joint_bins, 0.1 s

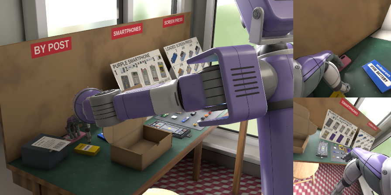R joints 75 56 -38 144 52 -104 64, 414 -180 224, 0 1 -100, 100 0 0, 96, tips 15 -12 123, 21 106 124, 4 106 125, -13 107 122. L joints 91 43 -78 54 62 -38 42, 685 351 25, 6 -16 -99, -95 -31 -1, 61, tips 15 -9 124, 21 -84 125, 4 -86 125, -12 -85 122. Torso joints 418. Base. Camera -566 710 662, 84 -43 -34, -45 -89 2

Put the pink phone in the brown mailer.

128 128 128 128 128 128 128 255 128 128 128 128 128 128 128 128 128 128 128 128 129 129 128 129 128 127 128 176 128 131 128 128 124 128 128 125 128 128 125 128 128 128 128 128
